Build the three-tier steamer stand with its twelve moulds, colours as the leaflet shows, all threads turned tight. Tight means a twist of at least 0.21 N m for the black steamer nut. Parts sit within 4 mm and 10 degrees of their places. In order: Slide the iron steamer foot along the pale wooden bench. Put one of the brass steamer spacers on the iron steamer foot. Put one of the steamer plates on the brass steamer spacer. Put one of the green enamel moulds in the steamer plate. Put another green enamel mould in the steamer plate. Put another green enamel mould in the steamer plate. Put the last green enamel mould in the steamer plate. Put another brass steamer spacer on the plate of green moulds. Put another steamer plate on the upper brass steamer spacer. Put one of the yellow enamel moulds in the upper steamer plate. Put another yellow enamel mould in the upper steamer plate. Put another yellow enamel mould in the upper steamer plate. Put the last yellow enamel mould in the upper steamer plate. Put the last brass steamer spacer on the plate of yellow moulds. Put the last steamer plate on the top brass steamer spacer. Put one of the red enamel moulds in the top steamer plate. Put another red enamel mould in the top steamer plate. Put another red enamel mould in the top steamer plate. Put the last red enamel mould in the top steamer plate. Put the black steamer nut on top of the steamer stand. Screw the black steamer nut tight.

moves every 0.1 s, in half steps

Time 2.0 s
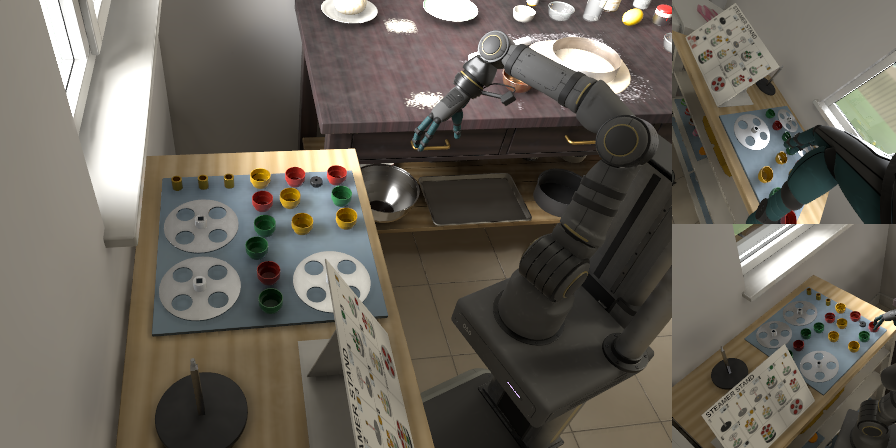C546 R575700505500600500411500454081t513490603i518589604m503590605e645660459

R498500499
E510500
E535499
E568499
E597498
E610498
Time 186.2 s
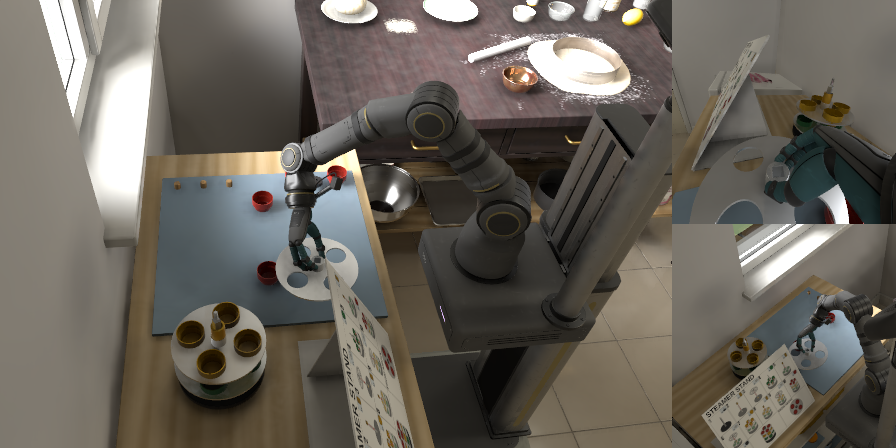C546 R511743453550580467443501418022t512521604i518556605m503557606e560661475

R436430440500554502500
R438436444502554502500
R440438446502554502500
R440440446502554502500
R438438444500554502500
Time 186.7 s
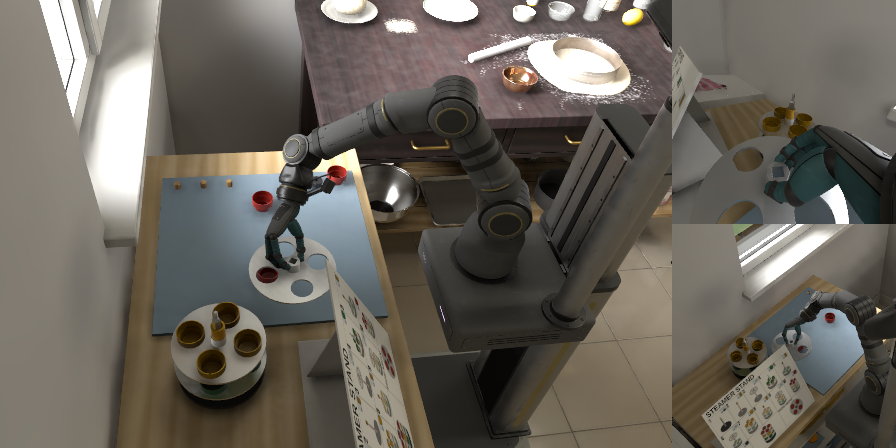C546 R499731442535581453418502442022t512521604i518556605m503557606e567655471

R438438442500554502500
R436436440500554502500t503513496
R434434440502552502500
R436434440502546502500
R440438444502540502500
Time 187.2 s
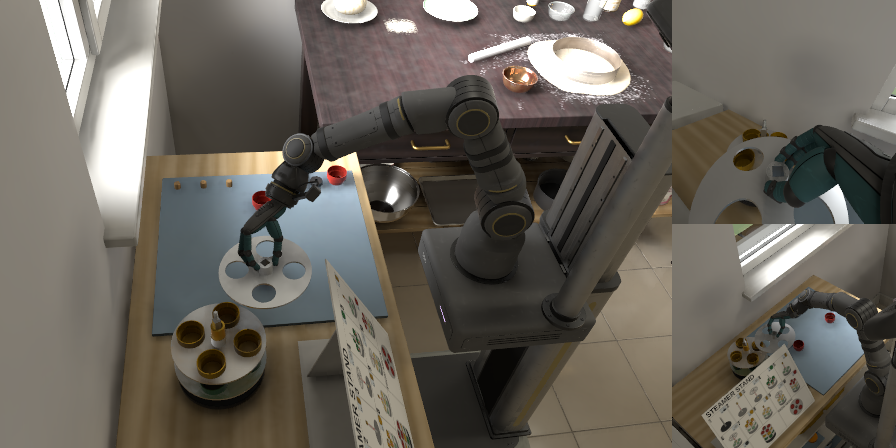C546 R486720431517582445404502472022t513522604i518556605m503556605e573651465

R448448452500532502500
R456460460500522502500
R470472474500514502500
hold
hold
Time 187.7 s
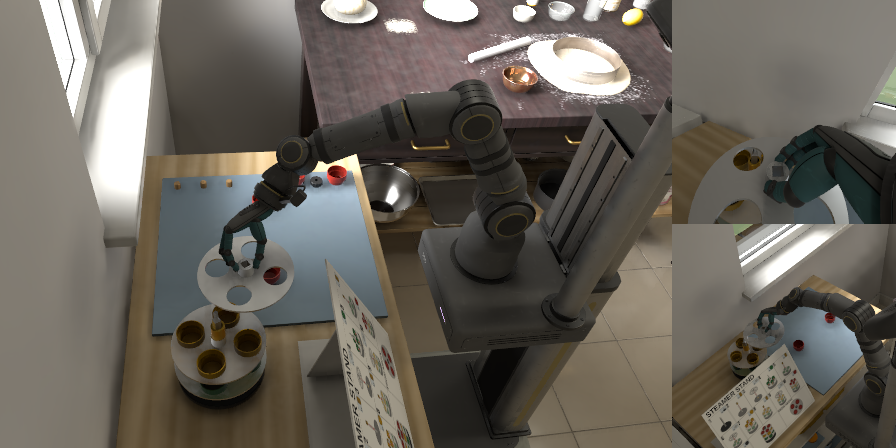C546 R479714424510582444401501485022t513522604i518556605m503556605e574651462

hold
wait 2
R490500486
R480500470t501513497
R472502454500500502500
R470502448
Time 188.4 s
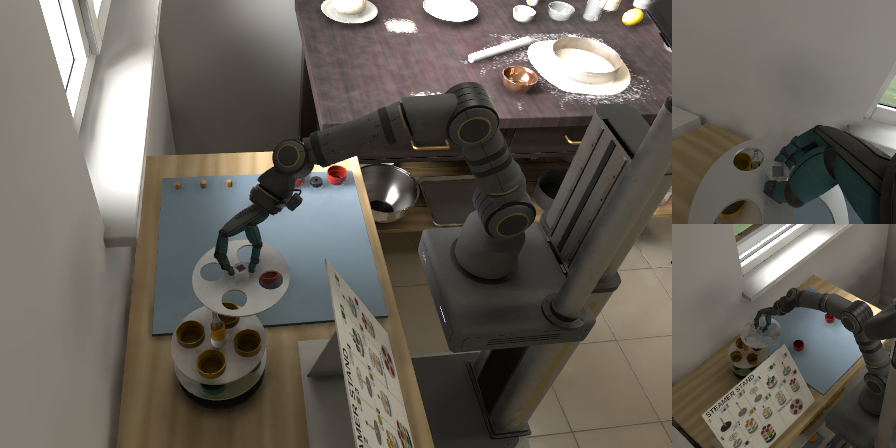C546 R477714422509582444401501485022t513521604i518556605m503556605e572652461

R470502448498502502500
R472500450498502502500
R474500454
R476500458
R478500464498500502500
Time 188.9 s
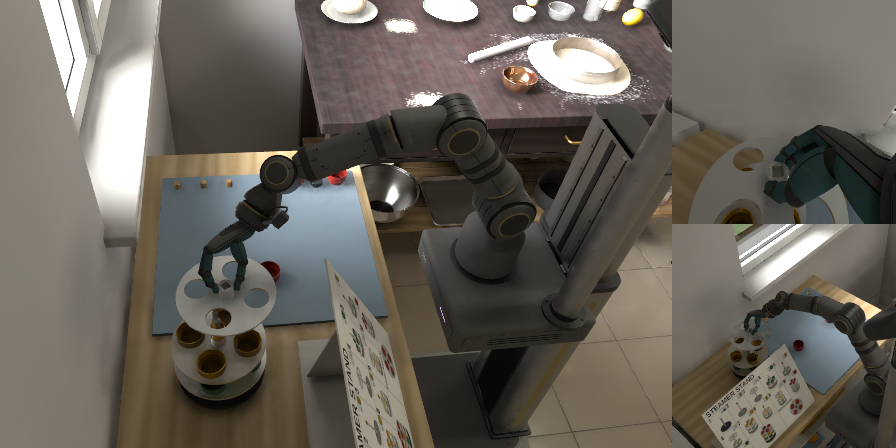C546 R471714411508582443401500486022t512521604i518556605m503556605e567655457

R480502468
R484502472
R486504478500502502500
R490508486
R494512492
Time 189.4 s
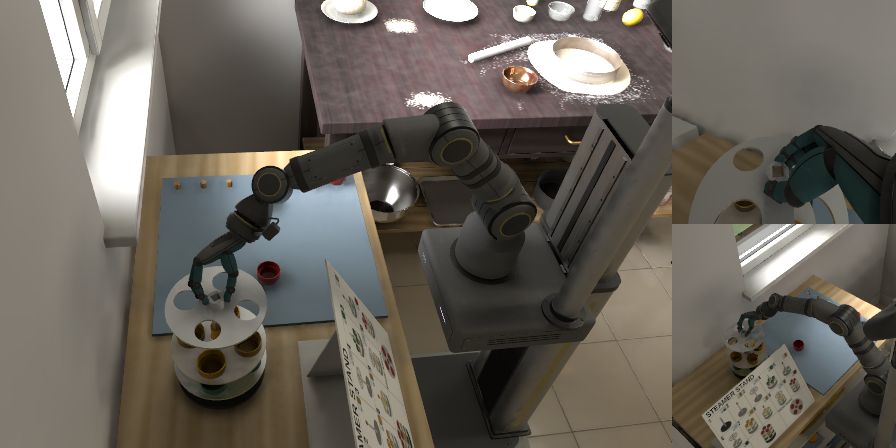C546 R468715406507582443401499486022t512521604i518556605m503556605e564658455

R498518496
R500522500
R500526502
R500526502
R500526502
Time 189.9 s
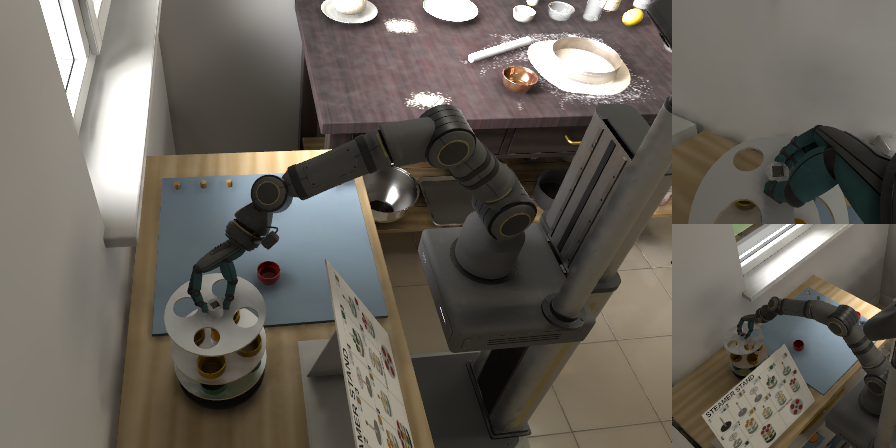C546 R467719405507582443401499486022t512521604i518556605m503556605e562659455

R500526502
R500528502
R500528502
R500528502500496500500
R500526502500494500500
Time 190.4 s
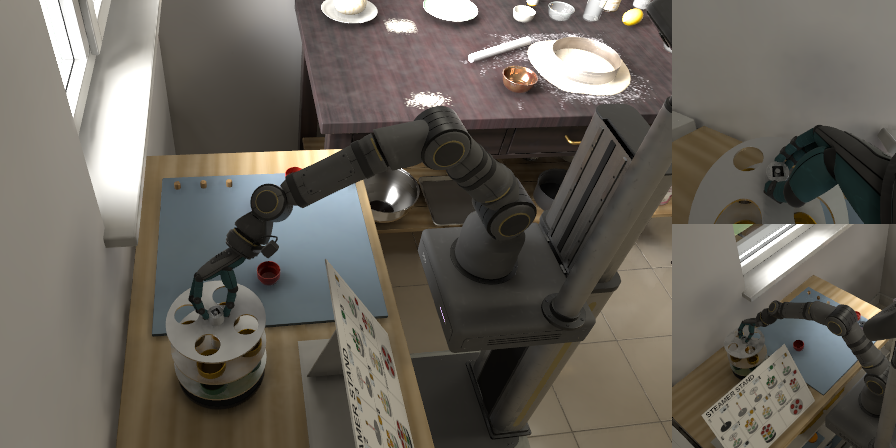C546 R467725405507582443401499486022t512521604i518556605m503556605e561661455

R500520502
R500514502500496500500
R500510502
hold
hold
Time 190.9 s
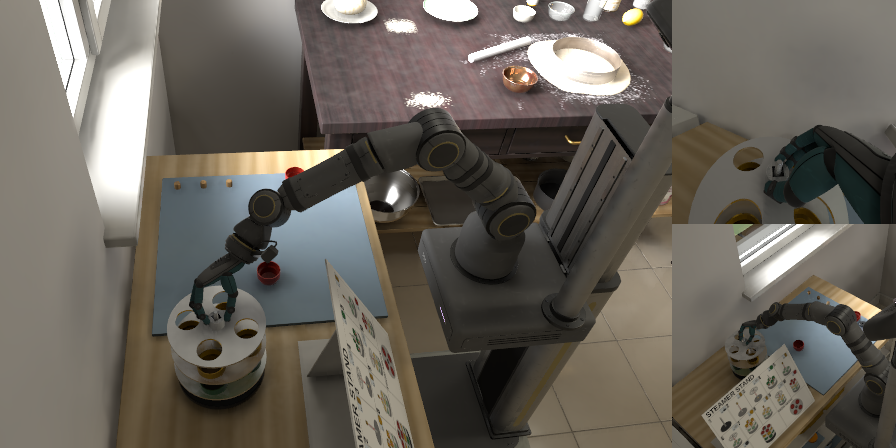C546 R467729405509582443401499483022t512521604i518556605m503556605e559662456

R500500502
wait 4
Rt500513497m501495498
hold
hold
R500502502t500507499i500496499m500498499
Rt501500500i499500500m499500500
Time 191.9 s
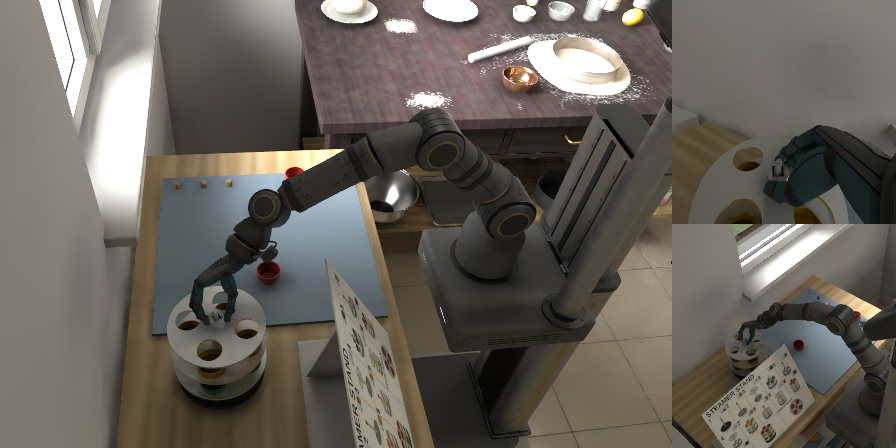C546 R467729405509582443401499483023t512521604i518556605m504557605e559662456

R500500502t500499500i500501500m499501500
R500494504t500498500i500502500m500502500
R500480516t500498500i500502500m500502500
R498466534t500497500i500503500m500503500
R498460566t500492500i500508500m500508500
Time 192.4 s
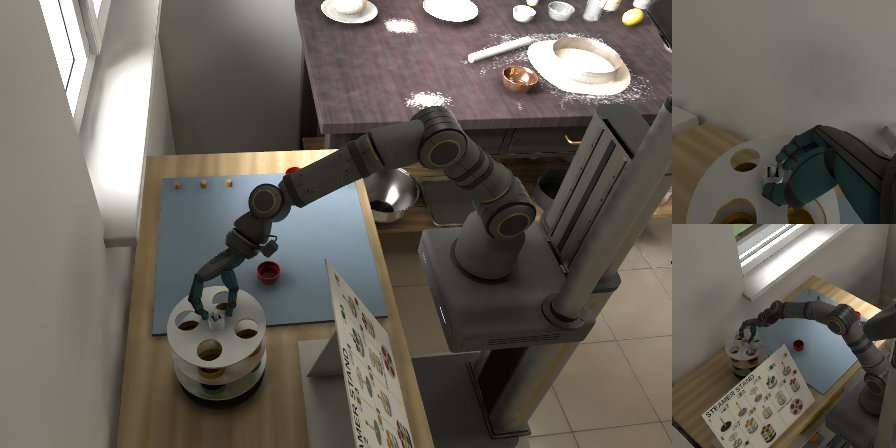C546 R467726408509582443401499483030t513518605i518560606m503560606e560661457

R499464596502500500500t500487500i500513500m500513500e516480526
R503482622506500502500t500484500i500516500m500516500
R507500636508500502500
R511516642510500502500
R513526644512500500500
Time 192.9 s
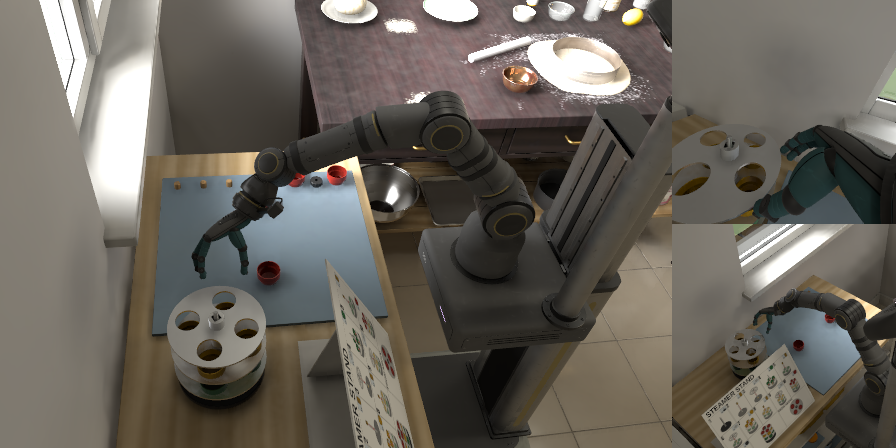C546 R468724428508584446401498484063t512502605i518577606m503577606e563658463

R513530644514500500500
R515534646514500500500
R515534646516500502500
R515534646516502502500
R515534644516502502500
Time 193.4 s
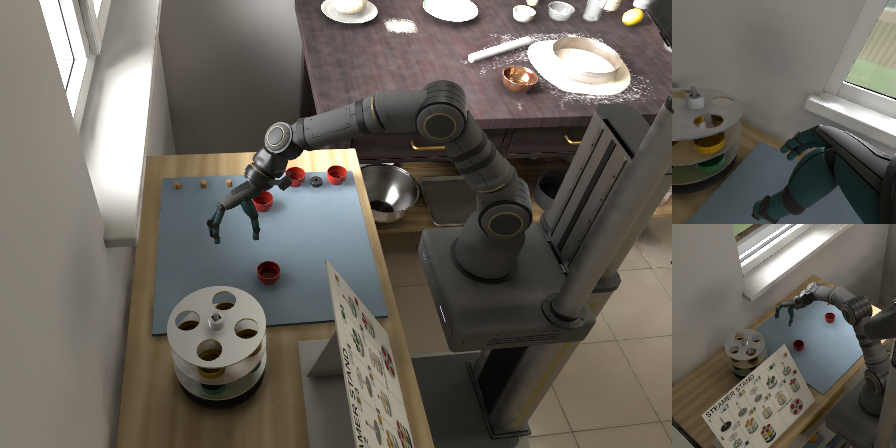C546 R471731459506589455401499484064t512501605i518577606m503577606e563658471

R513532642516502502500
R513532642516500500500
R513534644518500500500
R513534644516500500500
R515534644516502502500
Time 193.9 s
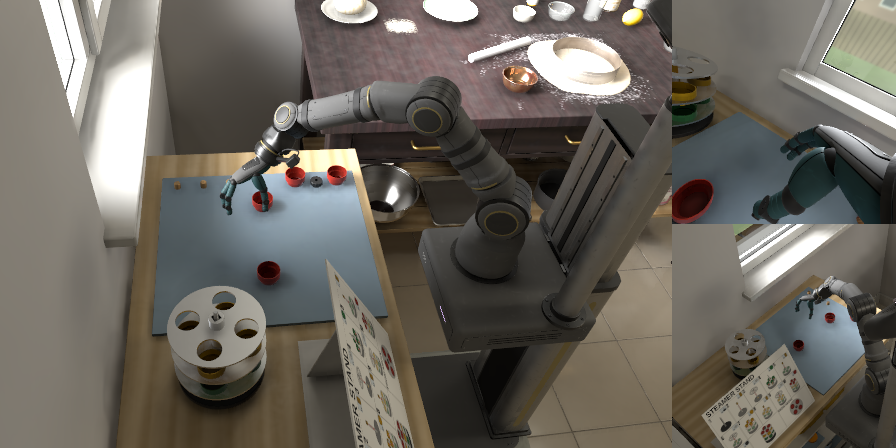C546 R474737486506593465401500484064t512501605i518577606m503577606e561661479

R515532644514502502500
R515534642514502502500
R513536636512500502500e480544546
R513536626512500502500e480546546
R511538610
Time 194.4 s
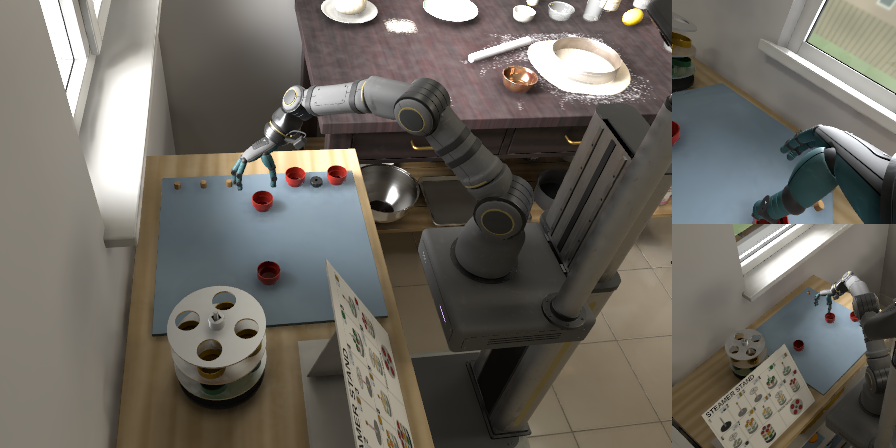C546 R476744510505596472401500485064t512501605i518577606m503577606e558668489

R509542592508500500500
R506546566
R504548540
R502536518
hold
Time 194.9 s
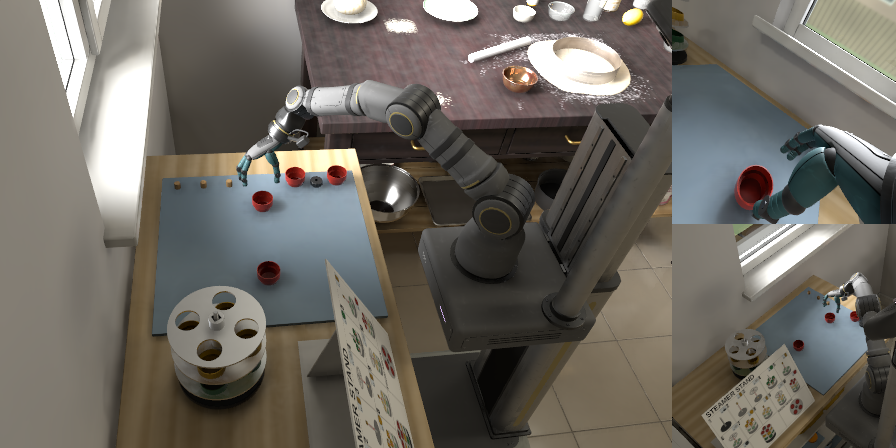C546 R477752522505597475401501484064t512501605i518577606m503577606e556676495

R500508502
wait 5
R500498498
hold
hold
hold
R500514496
R502530492
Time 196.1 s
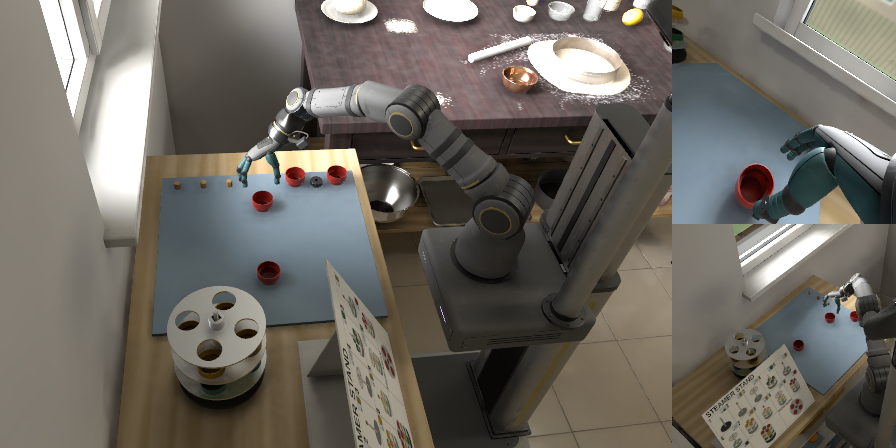C546 R477753523505597475401501485064t512501605i518577606m503577606e555676495

R504544488
R506548486
R506546486
R506540488
R504526492
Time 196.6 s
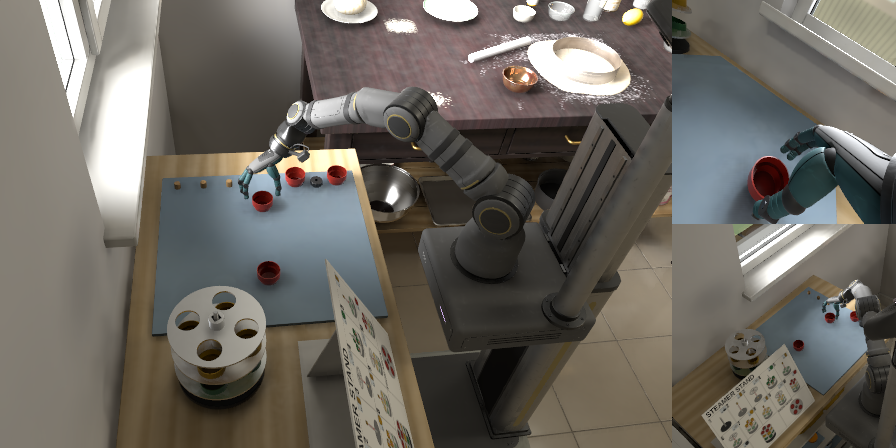C546 R478761520505597475401501485064t512501605i518577606m503577606e555678496

R502514494
hold
hold
hold
R500500500t500503500i500499500m500497500
R500502500t500508500i500493500m500492500
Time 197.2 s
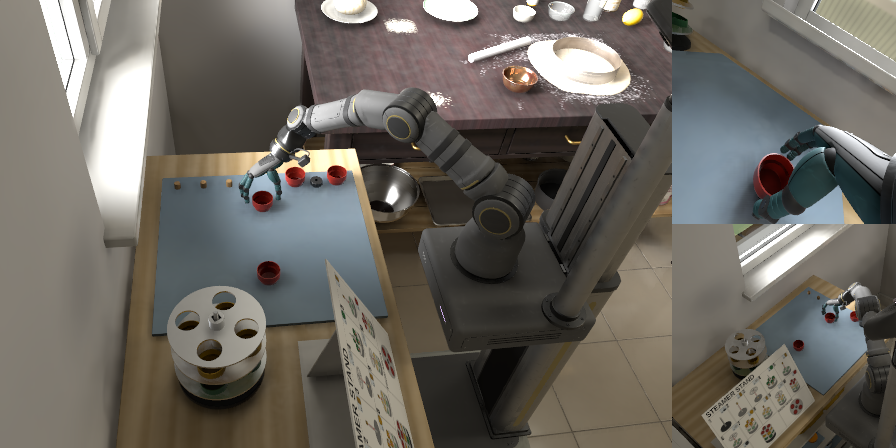C546 R479763519505597475401501485062t513502605i518577606m503576606e554679496

Rt500512500i500490500m500488500
R500504500t500511500i500490500m500489500
R498504500t500504500i500495500m500495500
Rt500500499i500501500m500499500
Rt500506500i500498500m500498499
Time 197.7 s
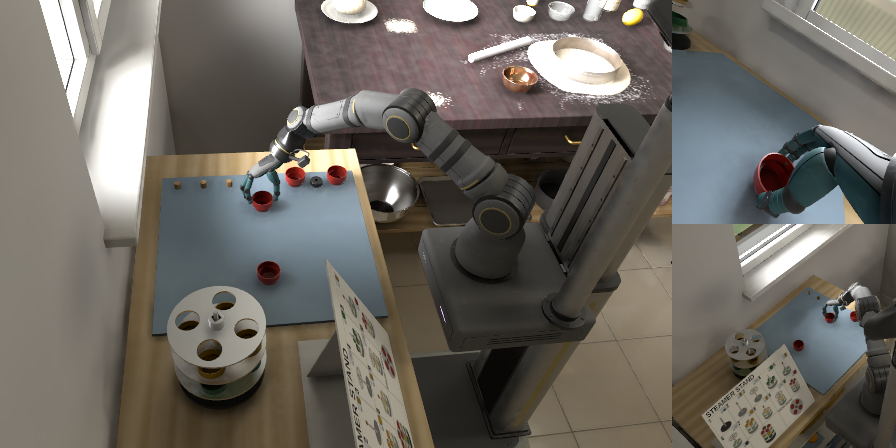C546 R478764520505597475401501485048t513508604i518569606m503568606e554679496

R500496500t500512499i500495499m500496499
R500472498t500515499i499492499m500495499
R502444492
R504418468t501515499i499491499m501493499
R508406436t501514498i500491499
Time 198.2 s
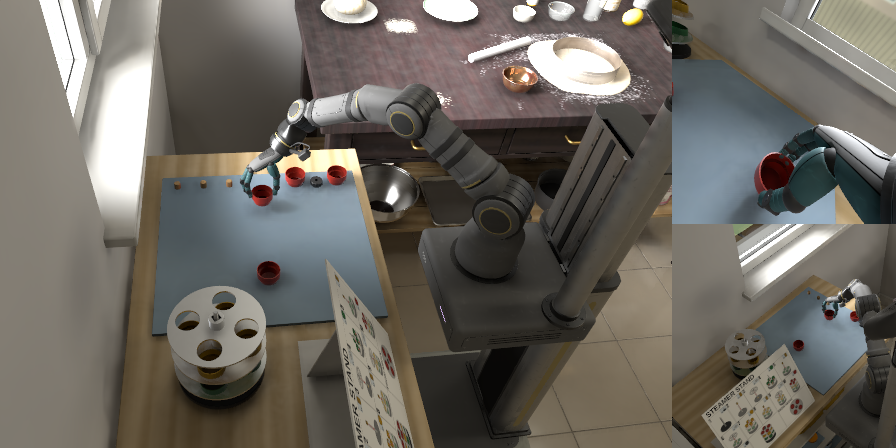C546 R479756518505597475401501485045t513510605i517568605m503568606e556675494

R511410402
R513420376
R517434362
R517442354
R519448352
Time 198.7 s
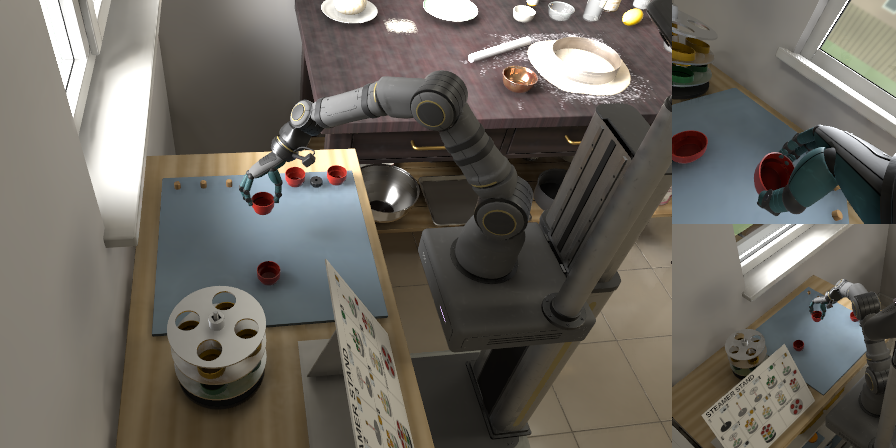C546 R481743497504597475401501485045t513510604i518567605m504568606e564660482

R519448350
R519450350
R519450348
R517450350
R517448350
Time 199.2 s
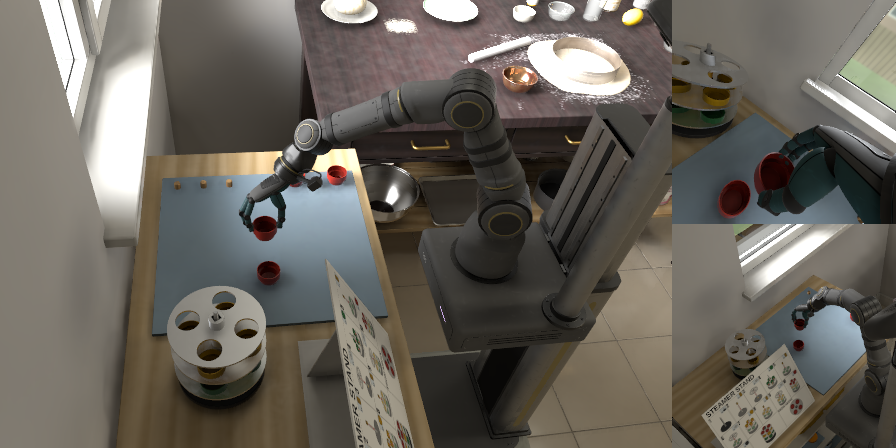C546 R484733465505597475401501485045t513510604i518567605m504568606e574651470

R517448350500500498500
R517448350
R517448350
R517448352
R517448352
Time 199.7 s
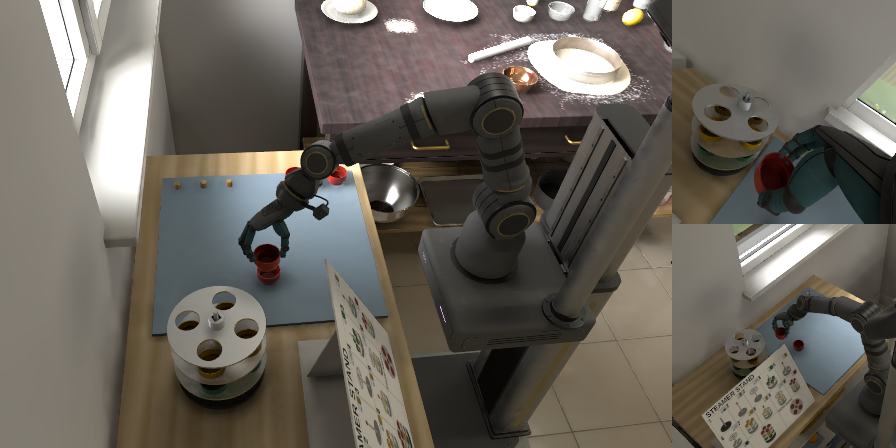C546 R487724440505597476401502485045t513510604i518567605m504568606e582647462

R517450352
R513450350
R503452350
R479462356
R451472364
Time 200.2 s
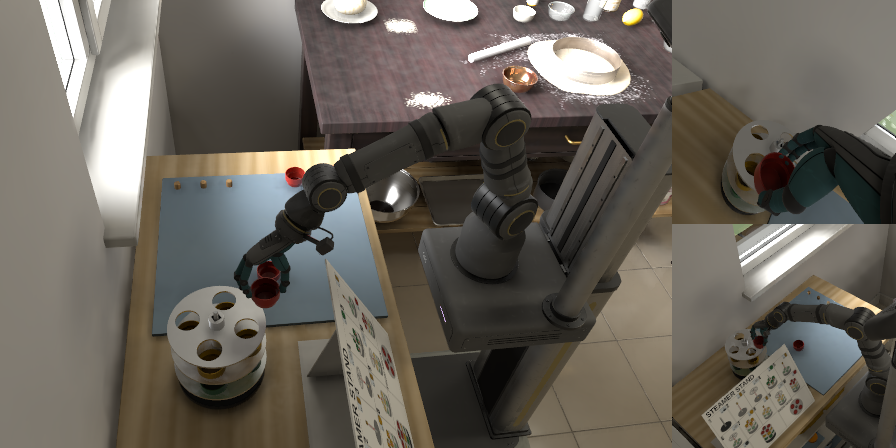C546 R488714409506597476401502485045t513510604i518567605m504568606e582648455

R419490387
R399504411
R394516435
R402524455
R422534471
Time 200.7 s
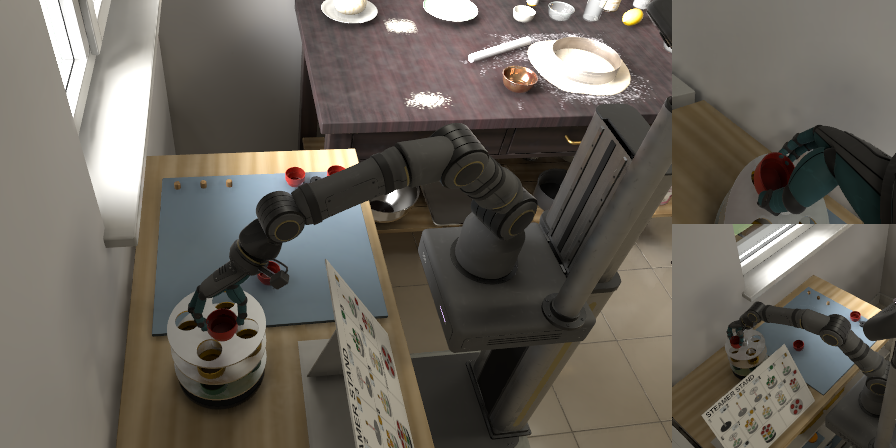C546 R470716393506597476401502485045t513510604i518567605m504568606e566660443

R444538482
R468532490
hold
hold
hold
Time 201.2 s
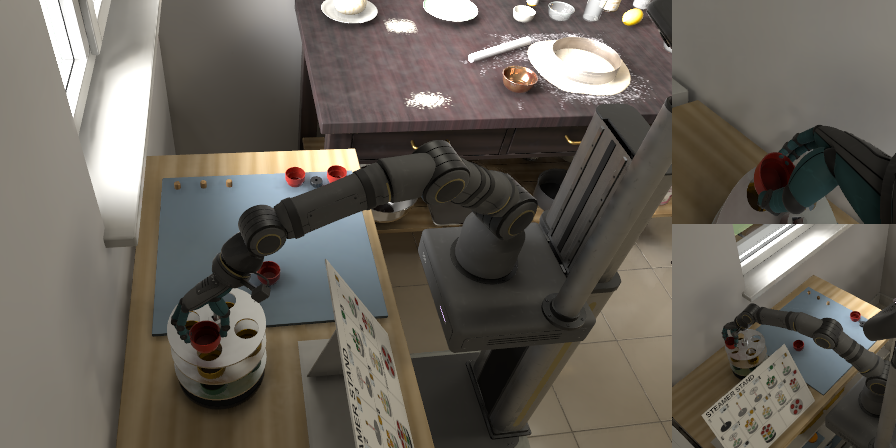C546 R465720391505597475401502485045t513510604i518567605m504568606e559667441

hold
hold
hold
R500498504
hold
hold
R500498504
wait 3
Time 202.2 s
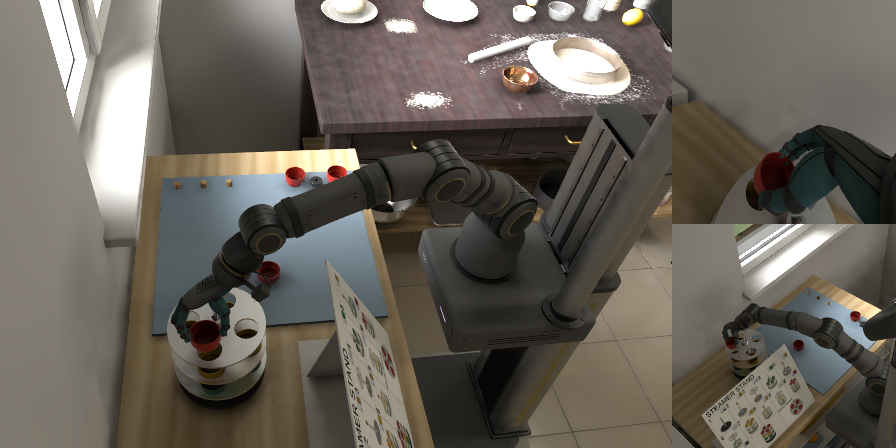C546 R465720391505597475401502485045t513510604i518567605m504568606e559667441

R504510502504500502500
R506520502506500502500
R508528502506500502500
R504532502e506502486
R502532502e504504488
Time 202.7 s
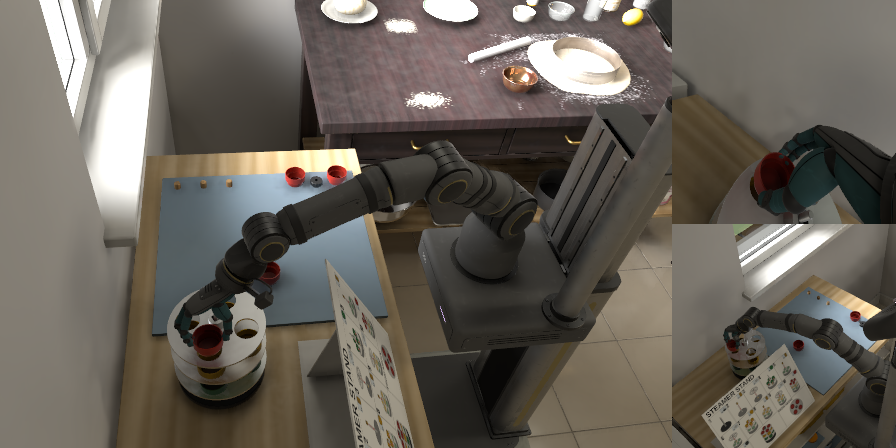C546 R466725392504597478401501485045t513510604i518567605m504568606e560667440

R500532502e500506488
R500528502e498506494
R500524502e498506496
Re498504498
hold
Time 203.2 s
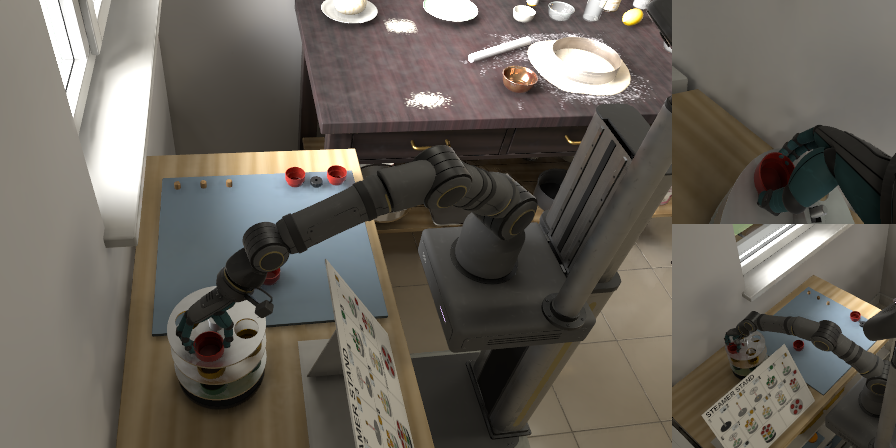C546 R466730391504598478401501485045t513510604i518567605m504568606e560668438

R500502502
hold
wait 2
Rt501511499i500494499m500494499
R500500502t500504500i500498500m500498500
R498498502t500499500i500501500m500501500
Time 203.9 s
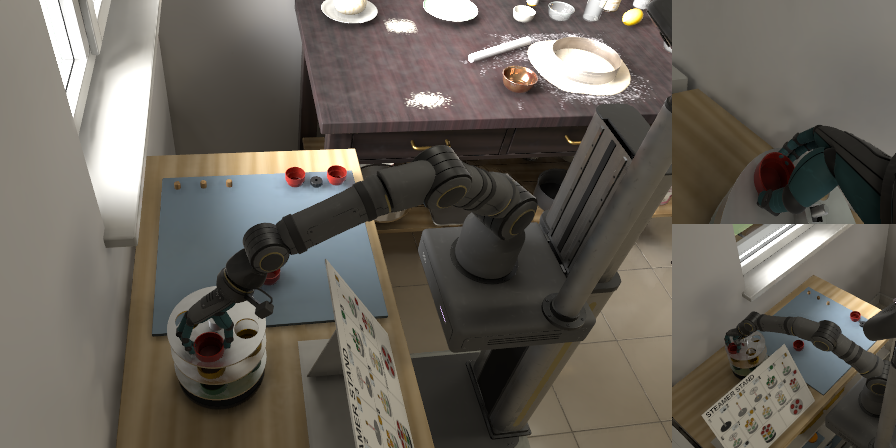C546 R466730392504598478401501485046t513509604i518567605m503568606e560668438

R500492502t500499500i500501500m500502500
R500474508t500498500i500502500m500502500
R504456518t500498500i500503500m500502500
R512446552t500495500i500506500m500506500
R521452588500498500500t500493500i500508500m500508500
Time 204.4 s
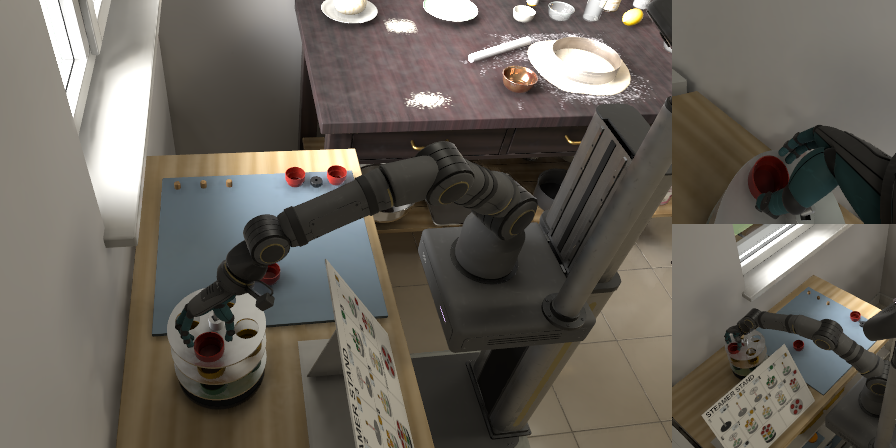C546 R466725394504598478401501485053t513506604i518572605m503571606e561666440

R529464622500496500500i499506500
R535478640500494500500t500497500
R537490648498494500500m500501499
R539496652498492500500
R539500652498492498500
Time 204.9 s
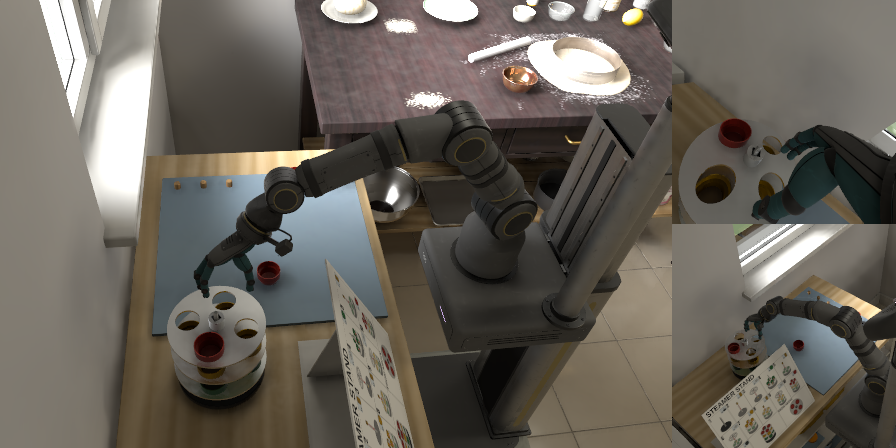C546 R472721418504597478402500482065t513501604i518577605m503578605e569654454

R539506652498492498500
R537520648498492498500
R537536644498492498500
R533560636498492498500
R531582624498492498500
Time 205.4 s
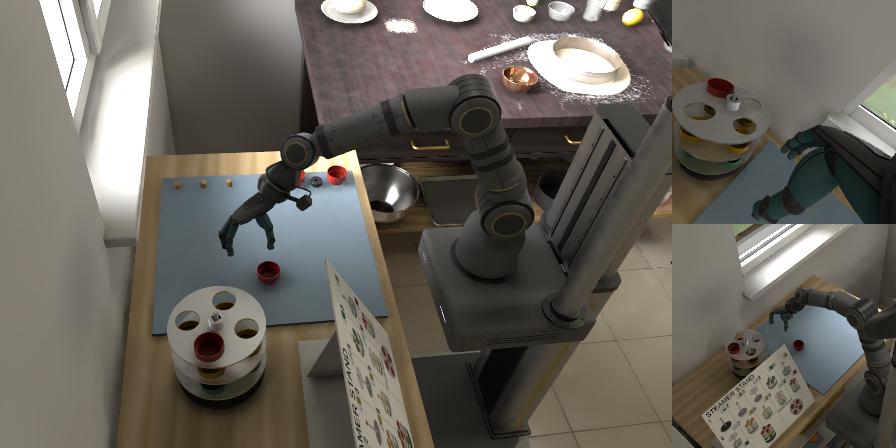C546 R480725446506597476403501477065t513501604i517577605m503578605e574650467

R527598606498492500500
R523604590
R518602572500496500500
R516594556500496500500
R510582536
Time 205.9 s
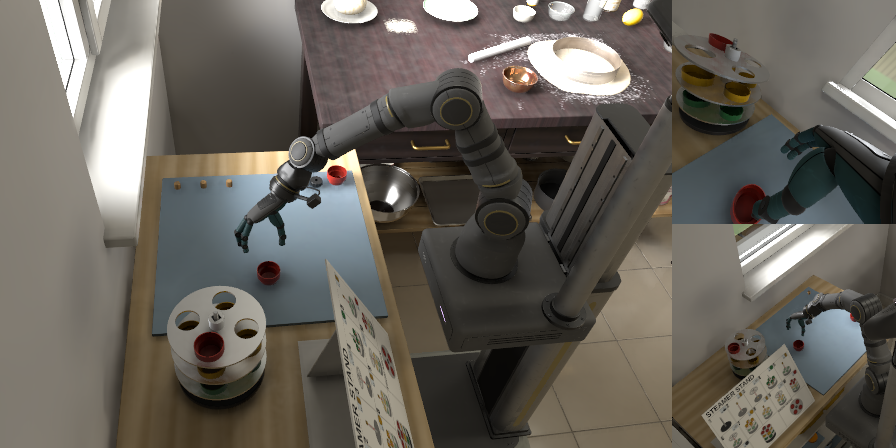C546 R484744463507597476404500473065t513500604i517577605m503578605e569654476

R508570522
R504548510
hold
hold
hold
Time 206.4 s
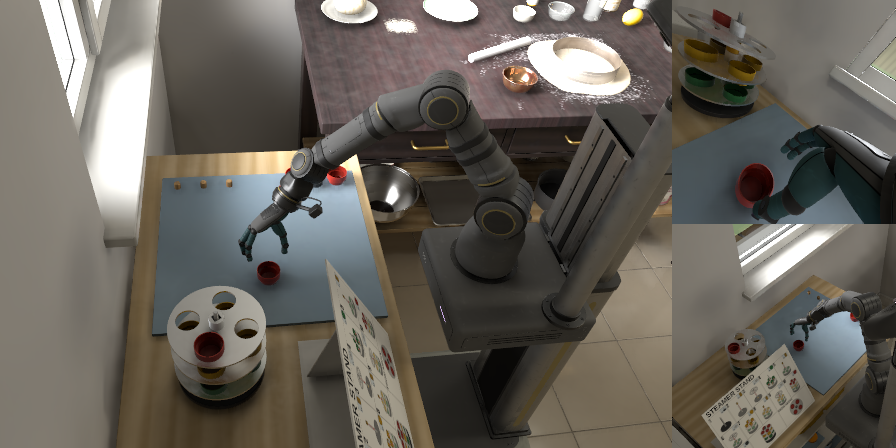C546 R485753465507597476404500472065t513500604i517577605m503578605e565658480

hold
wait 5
R500514496
R502530492
R504544488
R506548486
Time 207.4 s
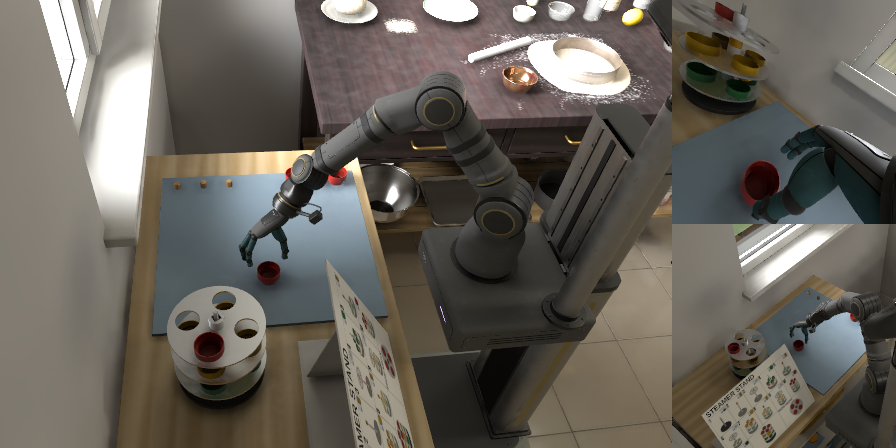C546 R485757464508597476404500472065t513500604i517577605m503578605e564659481

R506544488
R506538490
R504526494
R502516496
hold
